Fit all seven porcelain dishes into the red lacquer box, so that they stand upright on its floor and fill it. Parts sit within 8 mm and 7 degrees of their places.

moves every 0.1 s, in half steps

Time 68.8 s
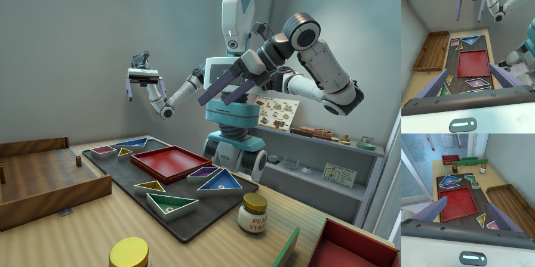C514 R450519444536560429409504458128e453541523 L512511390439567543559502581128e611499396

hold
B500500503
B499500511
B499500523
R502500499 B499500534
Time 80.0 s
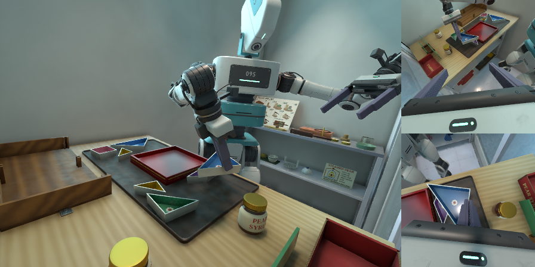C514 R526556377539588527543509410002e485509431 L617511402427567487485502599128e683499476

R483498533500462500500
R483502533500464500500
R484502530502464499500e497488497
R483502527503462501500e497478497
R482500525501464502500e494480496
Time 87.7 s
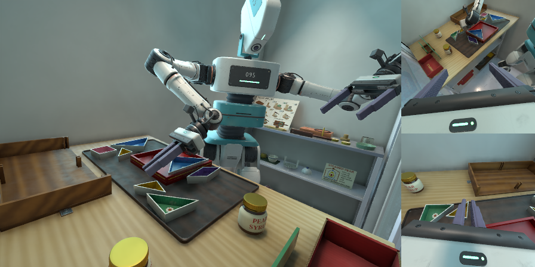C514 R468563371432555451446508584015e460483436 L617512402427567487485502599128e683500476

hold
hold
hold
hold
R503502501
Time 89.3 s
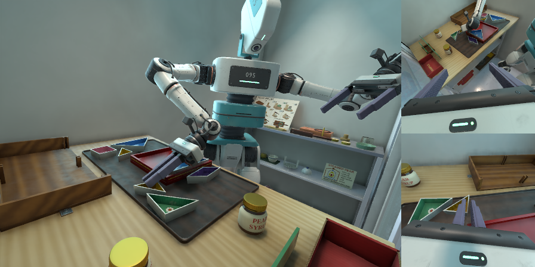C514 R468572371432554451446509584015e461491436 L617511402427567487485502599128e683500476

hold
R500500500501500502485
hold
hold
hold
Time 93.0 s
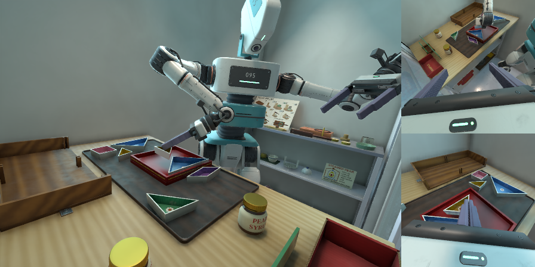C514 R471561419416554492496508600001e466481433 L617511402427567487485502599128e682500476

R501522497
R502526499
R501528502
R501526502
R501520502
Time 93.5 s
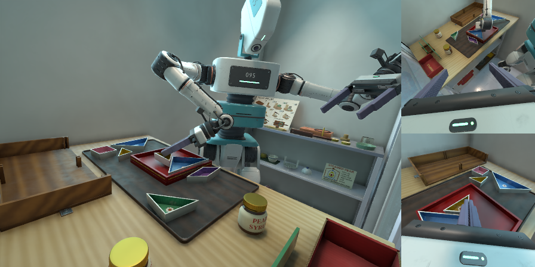C514 R471567419416554492496508600001e468486432 L617511402427567487485502599128e682500476

R503514501
hold
R500502500
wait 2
R500500500500500500514
hold
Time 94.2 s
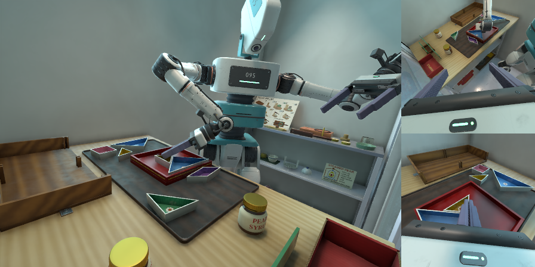C514 R471569419416554492496509600003e468487432 L617511402427567487485502599128e682500476

hold
hold
R500488500
R500468500
R512456493501492497500
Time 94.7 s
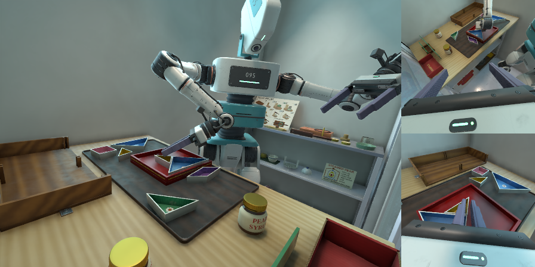C514 R471565419417554491495509599015e467485432 L617511402427567487485502599128e682500476

R533458480505478496500
R547474472507470497500
R554492467507468497500
R555502466507466495500
R555504466507466495500e530484490
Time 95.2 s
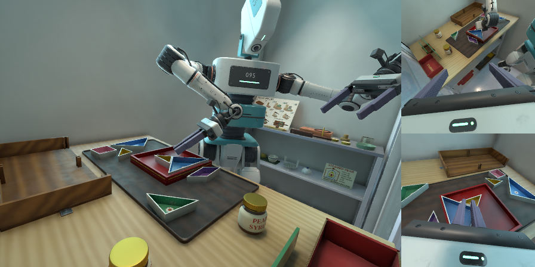C514 R485560411425559471466503594015e472480431 L617511402427567487485502599128e682500476

R555504466507466497500
R555504466508466499500
R555504466508466499500
R555504466507464497500
R555504466507464497500
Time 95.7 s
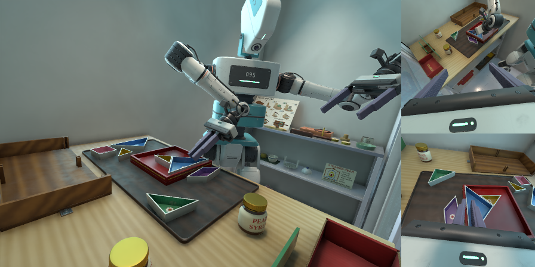C514 R501561402438563453437497578015e480477429 L617511402427567487485502599128e683500476

R555504466508466499500
R554504467506468500500
R551504471506468500500
R543502474507472501500
R531502481504480500500
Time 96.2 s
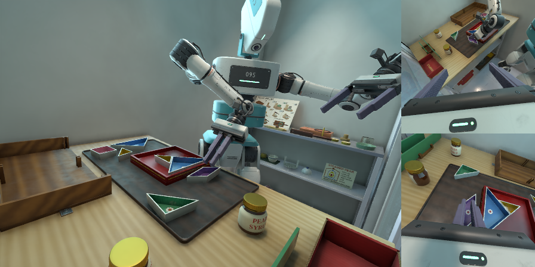C514 R514562394453566442418492557015e485475428 L617511402427567487485502599128e683500476

R520502490502488499500
hold
R502500499
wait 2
R500518500
R500534500
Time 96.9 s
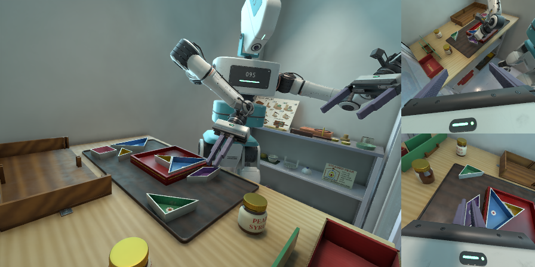C514 R516564394455566440416492554015e485475428 L617511402427567487485502599128e683500476

R498536501
R498530501
R500518500
hold
hold
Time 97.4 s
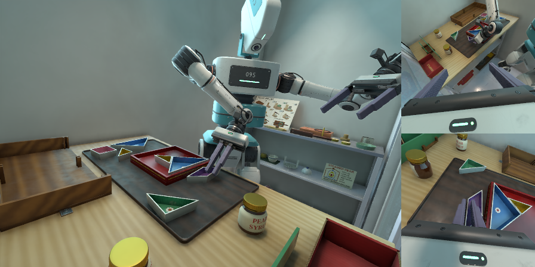C514 R516571394455566440416492554015e487480427 L617511402427567487485502599128e683500476

R500500500502500499485
hold
R499498498500500500500
hold
R500500500
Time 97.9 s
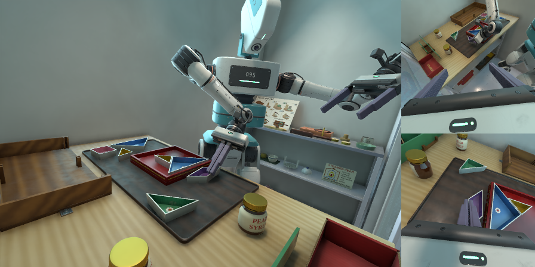C514 R516571394455567441416492554002e487480427 L617511402427567487485502599128e683500476

hold
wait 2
R500478500e499480503
R500454500e492464506
R496434502500504500500e484456509
R488426503500512500500e485454511
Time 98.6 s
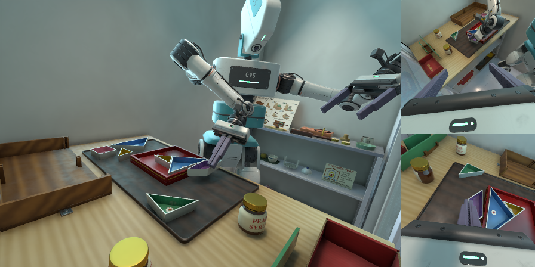C514 R515562394455567441417492555002e485473428 L617511402427567487485502599128e682500476

R477444503501522502500
R469472504501532502500
R465492504500536500500
R463502504498536501500
R465504504498536501500
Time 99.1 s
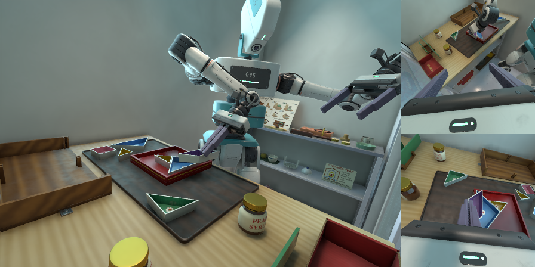C514 R507554395440567456436492576002e483471429 L617511402427567487485502599128e682500476

R465504504500536500500
R465504504501536502500
R465504504501534502500
R465504504500534500500
R463504504498536501500
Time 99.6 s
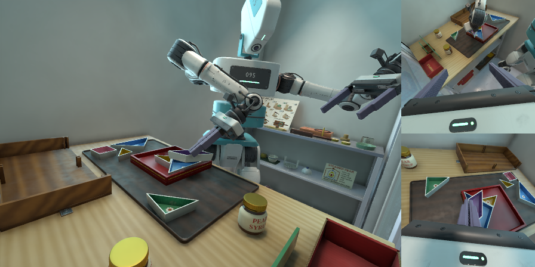C514 R497555395428567480465491593002e482475429 L617511402427567487485502599128e683500476

R465504504498536501500
R465504504500534500500
R465504504500534500500e492508501
R465502504500536500500e496508500
R466502505500536500500e492512501
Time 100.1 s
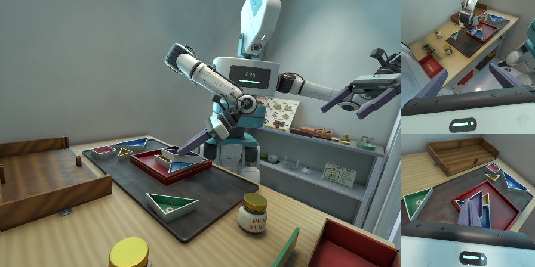C514 R487556396426567505499491600002e480478429 L617511402427567487485502599128e683500476

R464504506500534500500e490512502
R463504504500534500500
R465502504498536501500
R465504504498536501500
R465504504500534500500
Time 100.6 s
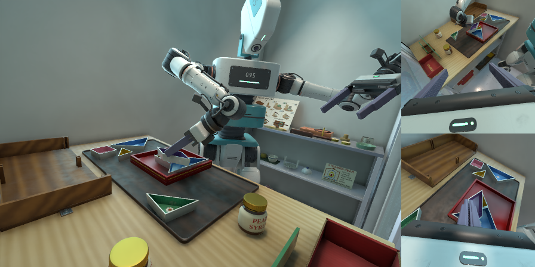C514 R477558398432567530533492594002e477483429 L617511402427567487485502599128e682500476

R465504504500534500500
R465504504500534500500
R465504504501532502500
R469502504501530502500
R477502503500524500500
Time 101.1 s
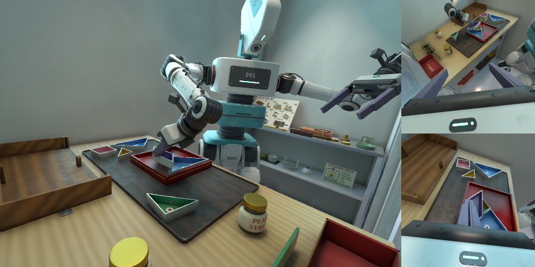C514 R468559399445566550561491578002e477488429 L616511402427567487485502599128e682500476

R484502502500516500500
R492500501
hold
hold
hold
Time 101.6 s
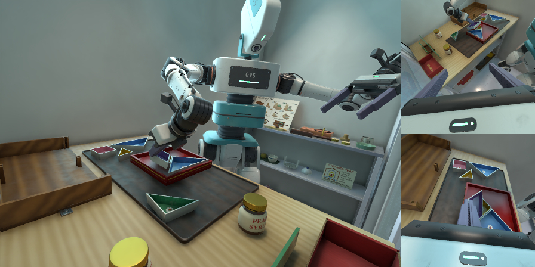C514 R466559399449566554567491574002e477489429 L617511402427567487485502599128e682500476

R499504498499502498500
R499512498
R500520500499502498500
R500526500
R500528500
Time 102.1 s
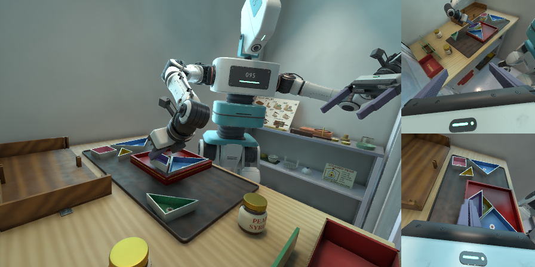C514 R466563399450567555568491573002e478492429 L617511402427567487485502599128e682500476

R500528500
R500520500
R502512499
hold
R500502500
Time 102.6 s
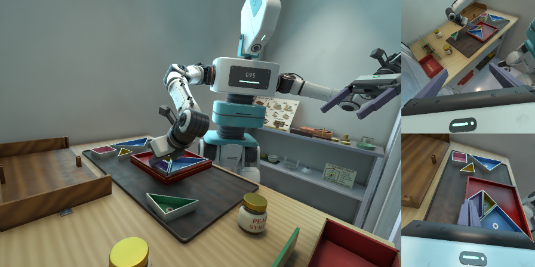C514 R466568399450567555568491573002e479495429 L617511402427567487485502599128e682500476

hold
hold
R500500500500500500513
hold
hold
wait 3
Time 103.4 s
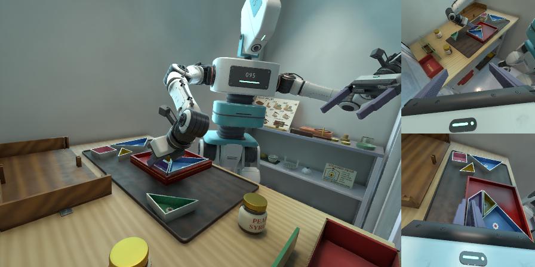C514 R466568399450567555568491573015e479495429 L617511402427567487485502599128e682500476

R496488502e494484500
R494468507e481468501
R480462521498496501500
R459472543495492504500
R441486561494490507500
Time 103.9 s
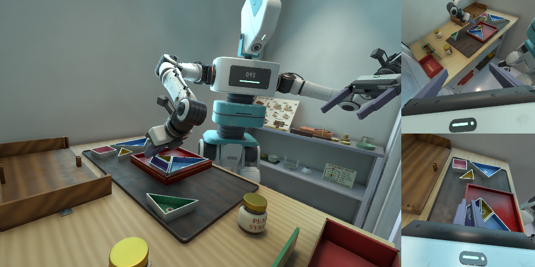C514 R461561403447568551565494575015e468486432 L617511402427567487485502599128e683500476

R434496570494490507500
R431504574494488507500
R430508576494488507500e418482564
R432506576494488507500e426486567
R436506571493490505500e432494571
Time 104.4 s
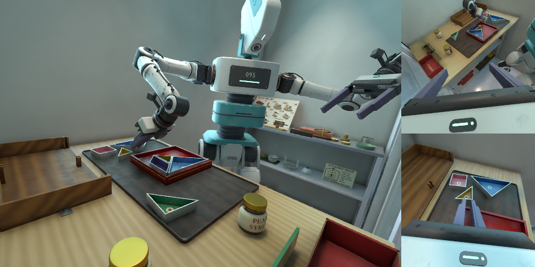C514 R441562423437567540556504583015e443481449 L617511402427567487485502599128e683500476

R443506562493490505500e445496566
R458504545495492504500e462502550
R475502528499496503500
R488502513
R497500503
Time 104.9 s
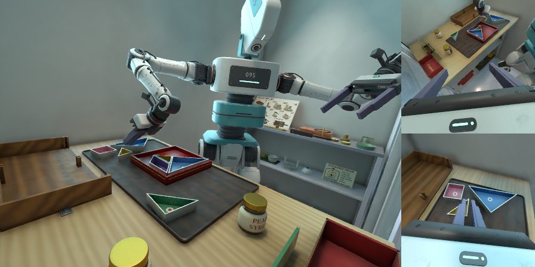C514 R431563434434567533551508585015e433481461 L617511402427567487485502599128e682500476

hold
hold
R500514500
R500526500
R500532500
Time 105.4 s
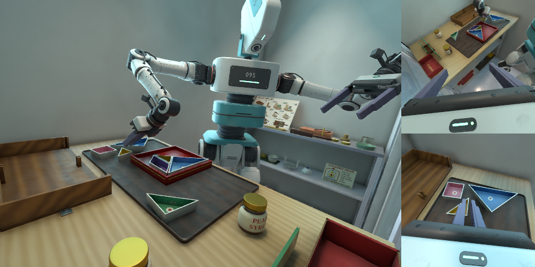C514 R431566434433567534551508585015e434482460 L617511402427567487485502599128e683500476

R500532500
R499528498
R500522500
R502512499
hold
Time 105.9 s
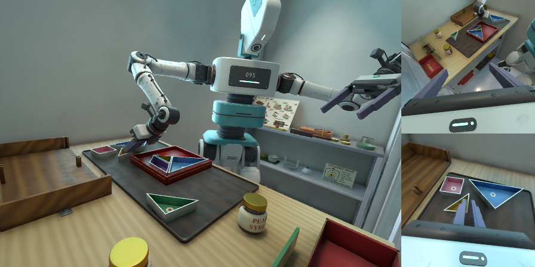C514 R431572434433567534551508585015e435484458 L617511402427567487485502599128e683500476

hold
R500500500498500501485
hold
R498500501500500500500
hold
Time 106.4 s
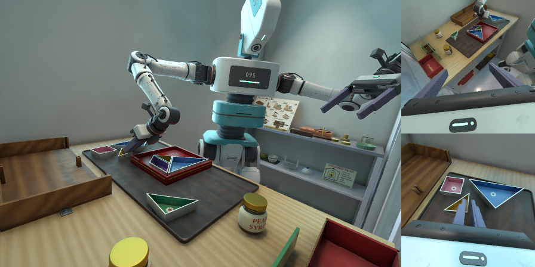C514 R431572434433567533551509585009e435484458 L617511402427567487485502599128e683500476

hold
hold
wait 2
R500480500
R503458501
R507436501500502500500
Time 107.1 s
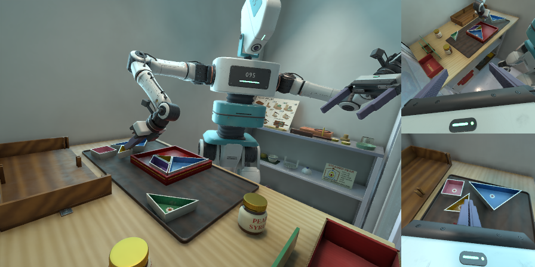C514 R431568434433567533551509585001e434483460 L616511402427567487485502599128e682500476

R512426504500508500500e496474510
R532446509500520500500
R548472513501530502500
R555492514503534501500
R558502515502534499500
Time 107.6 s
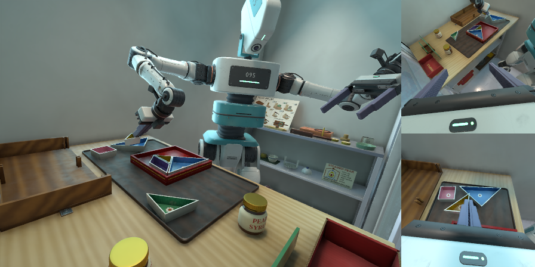C514 R441556437441567546567509573001e436479457 L617511402427567487485502599128e682500476

R558506515500534500500
R556508516500536500500
R556508516500536500500
R556506516500534500500e515500483
R556506516500534500500
